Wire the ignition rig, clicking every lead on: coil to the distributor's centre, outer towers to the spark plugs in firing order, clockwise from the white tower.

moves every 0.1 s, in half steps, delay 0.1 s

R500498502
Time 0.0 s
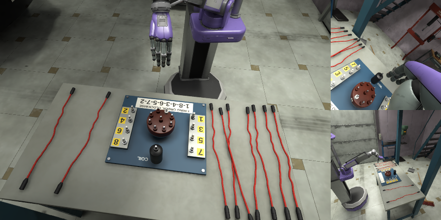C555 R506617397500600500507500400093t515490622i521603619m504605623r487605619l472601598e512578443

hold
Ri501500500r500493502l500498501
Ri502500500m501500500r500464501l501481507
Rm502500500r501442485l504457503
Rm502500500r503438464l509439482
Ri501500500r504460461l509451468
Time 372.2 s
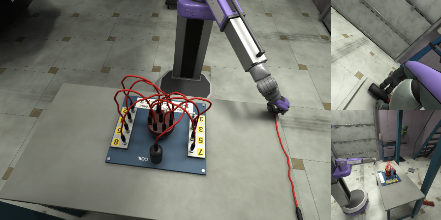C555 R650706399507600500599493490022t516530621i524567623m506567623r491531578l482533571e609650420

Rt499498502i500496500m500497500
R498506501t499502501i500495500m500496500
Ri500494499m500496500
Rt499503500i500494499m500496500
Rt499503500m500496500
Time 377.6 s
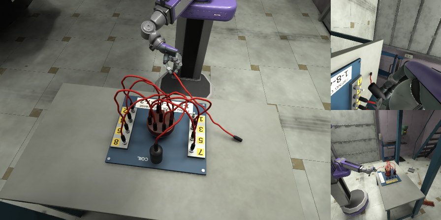C555 R516663420506547412600500507008t517533622i522558622m507554623r492529564l483531556e499629480

R487496419465534502500
R490500415464532503500
R495508414464532505500
R496514419463530507500
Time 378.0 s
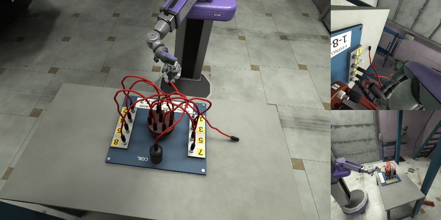C555 R512661402484524404599499484008t517533622i522558622m507554623r492529564l483531556e504636475

R497518429467526508500
R497522437471520509500
R498524448475516508500
R498524458480514507500
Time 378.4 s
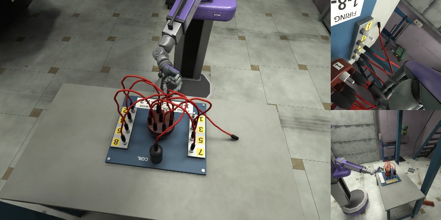C555 R511664387467501405595499467008t517533622i522558622m507554623r492529564l483531556e510649465

R498530468486510505500
R495532478493504502500t502534484i498482493m498484492
R497518489498502501500t501528488i499484495m498487494
hold
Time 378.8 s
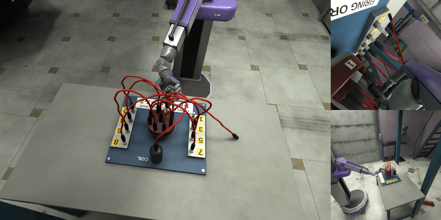C555 R510670381462491408592499462008t517533623i524558622m505554623r492529564l483531556e512659459

Rt502529487m500487493
Rt503532487m498485493
hold
hold
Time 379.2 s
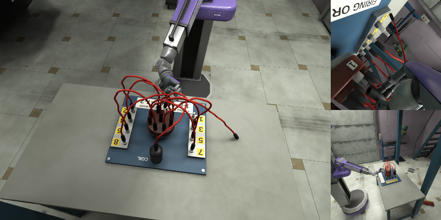C555 R510670381462492408592500462008t515531624i526554621m509555624r492529564l483531556e512659458

Rt503534485i495487495m495484492
hold
hold
hold
hold
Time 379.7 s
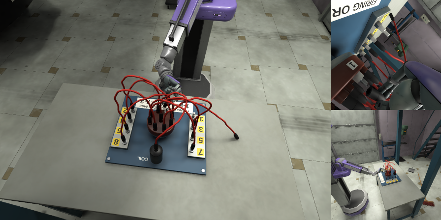C555 R510670381462492408592500462008t515531624i524554621m509554624r492529564l483531556e512659458

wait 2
R500494500
R500488500499500498500
R500490498494502490500
R501494496490506483500
R500498494489508479500
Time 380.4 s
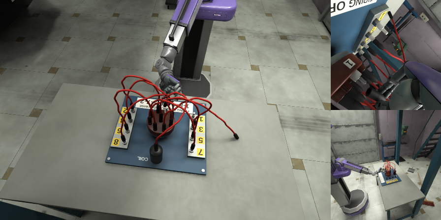C555 R510669381461491408592496461008t515531624i524554621m509554624r492529564l483531556e513659458

R500500494489508477500
R502498492489506477500
R501498494491506479500
R499500498493504486500
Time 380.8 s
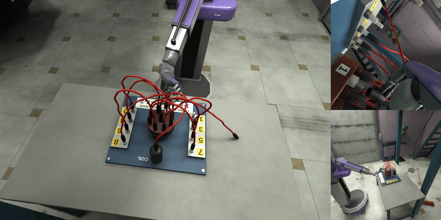C555 R510669379454492412587476457008t515531624i524553621m509554624r492529564l483531556e516664456

R500500500497502495500
hold
hold
R500502502
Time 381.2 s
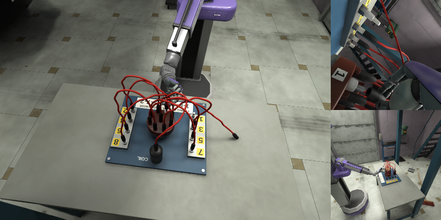C555 R510669379452492412585472456008t515531624i524553621m509554624r492529564l483531556e517665456

R500504502
R500506502
R500506502
R500508502
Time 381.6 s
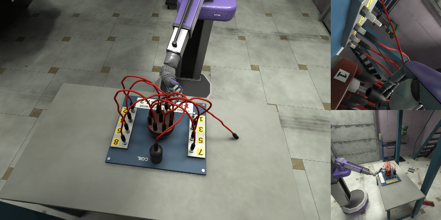C555 R510670379452492412585472456008t515531624i524553621m509554624r492529564l483531556e517666456

R498510501
R498508500
R500502500
hold
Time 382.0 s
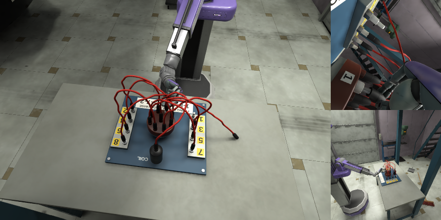C555 R510672379453492412586472456008t514531624i524553621m509555624r492529564l483531556e517668455

hold
R501506504502496499500t505539481i495485493m495481490
R500512508504494499500t508550469i493478489m494475485l501500501
R500520508502496499500t509552467m494473484
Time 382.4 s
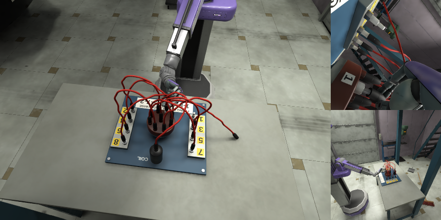C555 R510673379454493411586472458008t514531624i527552620m508555624r492529564l483531556e516668456

R498528508t511556461i489477488m495470481
R495530503t514558455i490473485m495466477
R490530498502498500500t519558449i490471481m494462472
R486532499504490499500i490470481
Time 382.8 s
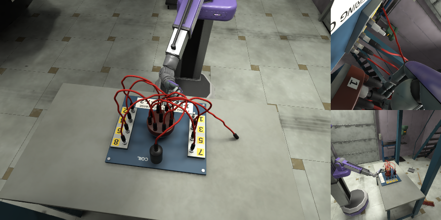C555 R511676380456492411587472460002t506538622i524551620m507557626r492529564l483531556e515671456

R482532498504486499500t523548456
R483522494502498500500t520536468i494482488m494463475
R485514494502516500500t518531474i495486491m494464477
R487510493502520499500t517528478i496488492m494467479r499500499l500499502
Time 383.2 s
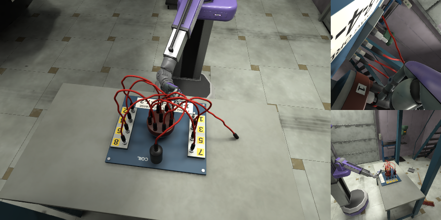C555 R512680381462493408589472465000t505555615i521542616m508558626r492529564l483531556e513674456

Rt515525482i497490494m495469482r499501500l500499503
R483504492500506500500t514521486i498493496m495472484r499501501l500500503
Rt513517490i498495498m496474487r500501502l501500504
Rt512511494i499498499m496479490r500500498l501500500
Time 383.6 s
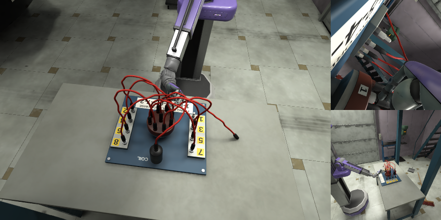C555 R512681381454494411586473457000t505554616i521542616m508558626r492529565l483531558e517674457

R499502498500500500500t511503498i501501500m497484493l501500496
R499502498t509495502i502505502m498489496l501500496
Rt509493502i502506503m497491497r500500497l501500500
Rr500500501l501500504
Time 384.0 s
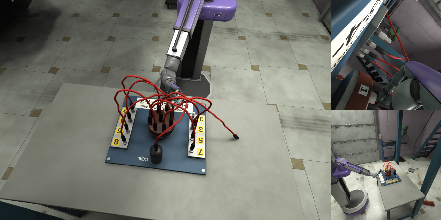C555 R512681381454495411586473457000t507551617i521542616m508557626r492529564l483531556e517674458

Rt508493502i501507502m498495497r499500504l500500507
Rt506499501i500501500m498491496r499500506l500501508
R496500501m499490496r499500503l500500503
R500498508t505493503i501506502m500497498r500501503l500500502
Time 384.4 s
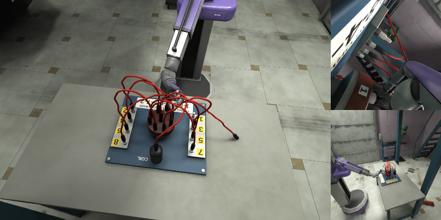C555 R512681381454494411586473457000t511548617i522547619m506556626r492529570l483531562e518674458

R504496516t504483504i503516504m500508498r500501506l500500502
R507492520t504479504i502520504m500516499r500502507l500500506
R508490518501500502500t502482503i500516503m500513499l500502507
R501486511508500508500t501491502i499508501m500506499l499502507
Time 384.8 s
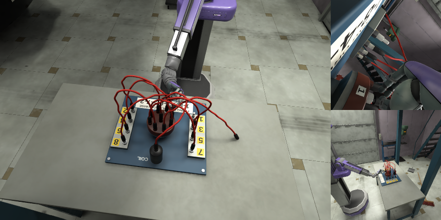C555 R513680384454494411586473457018t515532621i525563622m507566624r492531576l483531566e519672461

R495482505515498514500t500497501
R491480502518498517500
R491480502520498517500
R491480502518498519500
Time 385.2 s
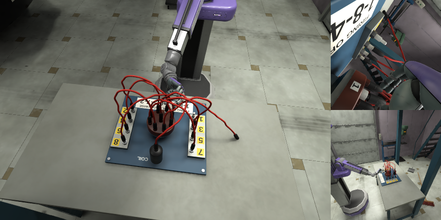C555 R513677385455499410589487456027t515526622i524568623m507568623r492532578l481532571e518663462

R491484502515500516500l501500500
R494490500510500509500
hold
R500498502
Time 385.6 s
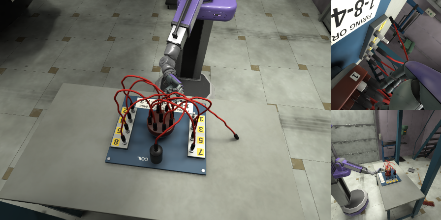C555 R511674385456504410590500456027t515526622i524568623m507568623r492532578l482532570e517657462

hold
R500498498
R497500489
R492500482
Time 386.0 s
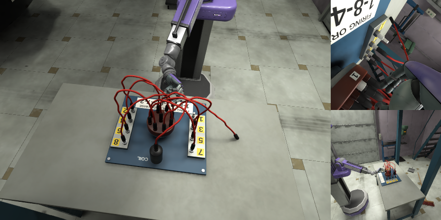C555 R511674384456504410590500456027t515526622i524568623m507568623r492532578l482532570e517657461

R489500479
R490498481
R494498490
hold
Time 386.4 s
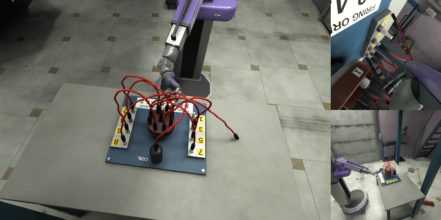C555 R509674380456504410590500456027t515526622i524568623m507568623r492532578l482532570e515658458

hold
Rt500503500i500497500m500496500
Rt500505500i500495500m500494500
Rt500505500i500494500m500494500
Rt500505500i500494499m500494499
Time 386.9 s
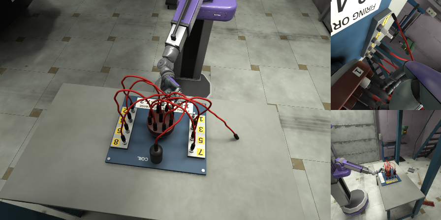C555 R509674380456504410590500456020t515530622i524565623m507564623r492532578l482532570e515658458

Rt500504500i500497500m500494500
Rt500504500i500499500m500499500
Rt500504500i500501500
Rt500502499i500499500m499497499
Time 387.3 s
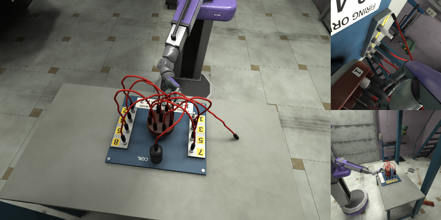C555 R509674380456504410590500456013t515534622i524563623m507561624r492532578l482532570e515658458

Rt503523489i498486496m498484493r500499497l501500498
Rt506536478i496477492m498476487r500499496l501499496
Rt507541473i496475491m499474486r500499496l502499496
Rt508542471i496475490m499475485r500499496l502499496
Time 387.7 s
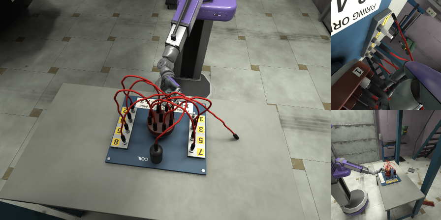C555 R509675380456504410590500456008t515537621i521561622m506558623r492531575l482531567e515658458

Rt509546465i497472488m498472482r500499496l502500496
Rt510549460i496469486m498470480r500499496l501499496
Rt511551456i493467484m497467478r500499496l501499496
Rt512551455i493466483m497466477r500499496l500499496
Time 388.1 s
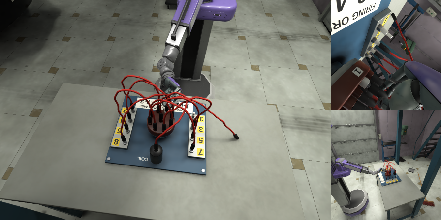C555 R509674380456504410590500456007t515537621i524560622m506558623r492530571l484530562e515658458

Rt512552455r500499496
R500502502r500499496l500500498
R500506502m497466476r500500496l500501498
R500512500
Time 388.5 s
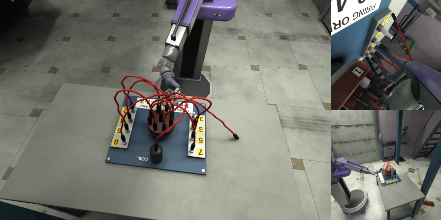C555 R509674380456503410590500456007t515537621i524560622m506557623r492528567l483530559e515658458

R498518500
R494524500r500500497
R492528498
R490530498502498500500
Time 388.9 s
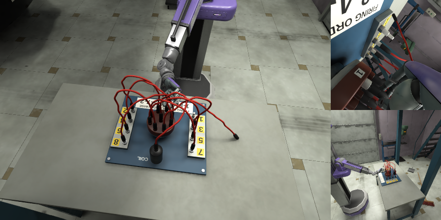C555 R509676380456503410590499456007t514537621i523560622m506558624r492529565l483531557e515659457

R487526501502490500500
R487530501504488501500
R492532500504500499500
R494530499504516499500
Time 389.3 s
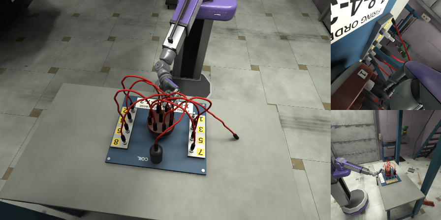C555 R509677380461501408592498461007t510537621i523560622m505558624r492529564l483531557e512662457

R497528497506524501500
R497528495506520501500
R490528498506504501500
R487526501506490501500
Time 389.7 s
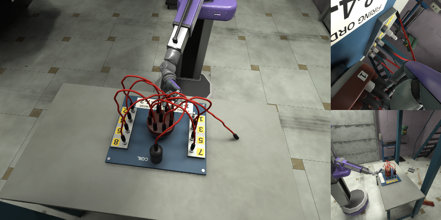C555 R509678380451502413587498451007t509536621i523559622m505558624r492529564l483531557e517662457

hold
R488526499504498501500
hold
hold
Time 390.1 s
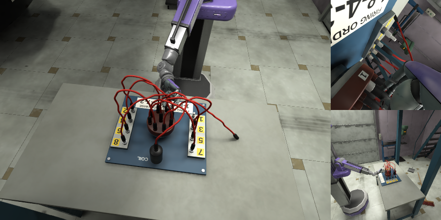C555 R509678380457501410590498457007t509537621i523560622m505559624r492529564l483531557e514662457

R492516500t511540475i497477491m499475486
R496508499t502511497i499494499m500494498r500500499
R498498500t500499500i501500500m500501500r500499500
R501488502i501500500r499500500
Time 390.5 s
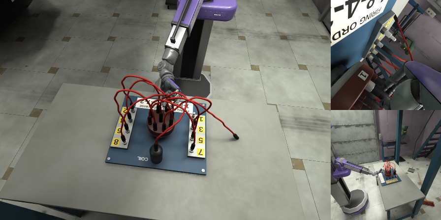C555 R509677380456503410590499456010t509535622i522561623m505560625r492529564l483531557e515661457

R507474514t500500499i501500500m500501499r500500499
R517464531502500500500t500499499i499500500r500501500
R538462547507502496500t500496500i500503500m500504500
R559470552513504491500t502492500i500508500m500506499r500500503l500500505
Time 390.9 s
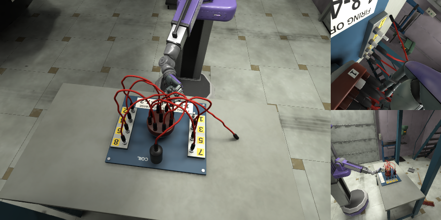C555 R513671386455506411589500455013t509534621i523562623m505561624r492529565l483531557e519654463

R588492534525510482500t504491501i501511500m500508499r500499506
R609516509535516474500t504494501i501508500m501506499r499501509l500501509
R616520490536522472500t503497501i501503500m501503500r499502507l500501506
R608512481529524474500r499502505
